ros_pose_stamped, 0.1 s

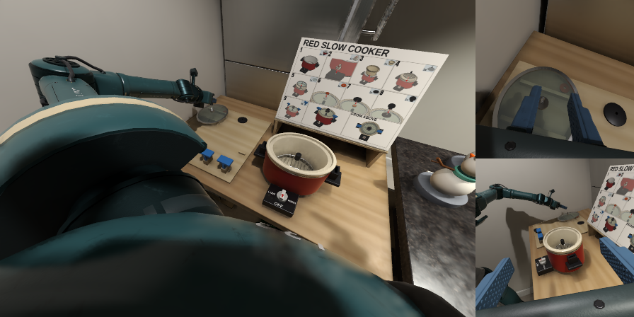R 521 -168 341, -17 97 -18, 99 17 0, 110. L 435 694 118, 71 40 -58, 49 -87 1, 35. Base. Head 50 49. Camera 79 60 504, 42 51 -75, 77 -64 0
right_pose: {position: {x: 0.5210, y: -0.1677, z: 0.3412}, orientation: {x: -0.494, y: -0.587, z: -0.413, w: 0.491}}
right_gripper: {position: 0.1100}
left_pose: {position: {x: 0.4352, y: 0.6938, z: 0.1181}, orientation: {x: -0.859, y: -0.225, z: -0.445, w: 0.114}}
left_gripper: {position: 0.0349}
base: {forward: 0.0000, left: 0.0000, turn_left: 0.000}
head: {pan: 0.876, tilt: 0.848}

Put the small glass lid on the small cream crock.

right_pose: {position: {x: 0.5209, y: -0.1678, z: 0.3411}, orientation: {x: -0.493, y: -0.587, z: -0.413, w: 0.492}}
left_pose: {position: {x: 0.4345, y: 0.7018, z: 0.1130}, orientation: {x: -0.853, y: -0.240, z: -0.447, w: 0.124}}
base: {forward: 0.0000, left: -0.0001, turn_left: 0.000}
